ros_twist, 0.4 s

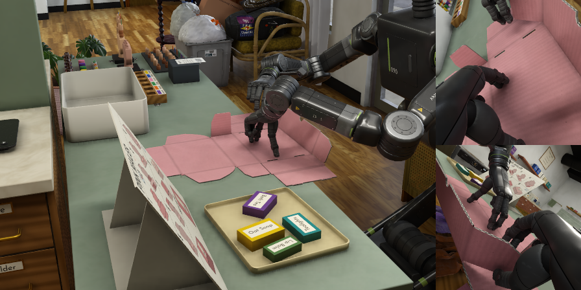R 504 -133 45, 32 45 -83, 49 67 55, 39, tips 15 19 124, 24 73 125, 6 73 125, -10 40 66, -21 39 59. L 564 48 15, 2 -4 -100, -18 98 -4, 96, tips 18 13 122, 24 -105 124, 7 -107 126, -10 -40 66, -22 -39 60. Base. Camera 1069 1411 636, -24 -89 -39, -96 27 -3

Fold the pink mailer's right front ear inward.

right_twist: {linear: {x: 0.034, y: 0.103, z: 0.000}, angular: {x: 0.00, y: 0.00, z: 0.65}}
right_gripper: {position: 0.036}
right_thumb: {thumb_x: 0.002, thumb_y: 0.003, thumb_z: 0.000}
right_index: {index_x: 0.000, index_y: 0.000, index_z: 0.000}
right_middle: {middle_x: 0.000, middle_y: 0.000, middle_z: 0.000}
right_ring: {ring_x: 0.000, ring_y: 0.000, ring_z: 0.000}
right_little: {little_x: 0.000, little_y: 0.000, little_z: 0.000}
left_twist: {linear: {x: 0.001, y: 0.000, z: -0.001}, angular: {x: 0.00, y: 0.00, z: 0.00}}
left_gripper: {position: 0.096}
left_thumb: {thumb_x: -0.004, thumb_y: -0.001, thumb_z: -0.001}
left_index: {index_x: 0.000, index_y: 0.000, index_z: 0.000}
left_middle: {middle_x: 0.000, middle_y: 0.000, middle_z: 0.000}
left_ring: {ring_x: 0.000, ring_y: 0.000, ring_z: 0.000}
left_little: {little_x: 0.000, little_y: 0.000, little_z: 0.000}
cmd_vel: {linear: {x: 0.000, y: 0.000}, angular: {z: 0.000}}
